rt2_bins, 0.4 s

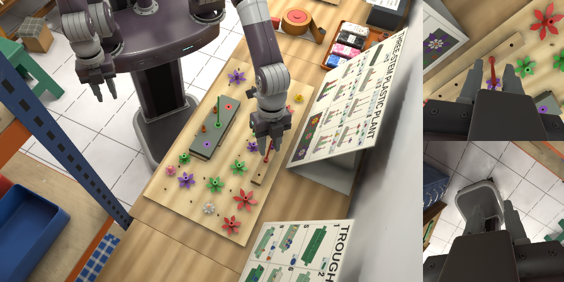R 271 -239 134, 14 -3 -99, -19 -98 0, 32. L 621 109 105, 26 -4 -97, -15 -99 0, 32. Camera 937 -208 873, -46 21 -87, 43 90 -1

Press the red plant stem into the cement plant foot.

0 128 128 128 128 128 128 170 129 128 122 128 128 128 167
